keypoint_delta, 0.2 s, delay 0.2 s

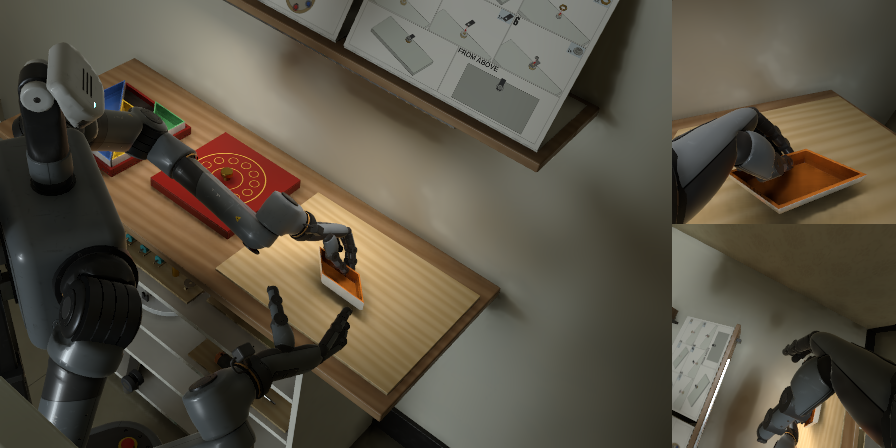R 74 992 836, 11 -13 99, 95 31 -7, 96, tips 17 -13 122, 29 106 123, 6 107 125, -18 107 121. L 182 1347 1255, 42 84 -35, -63 -1 -78, 0, tips 16 -41 123, 24 -54 125, 6 -55 124, -13 -40 64. Base. Camera 1399, 8 69 71, 99 -12 0

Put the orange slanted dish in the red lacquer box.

R499500500 L491461494513500513508500516t506466481i498520491m500516492r500500495 B500500500
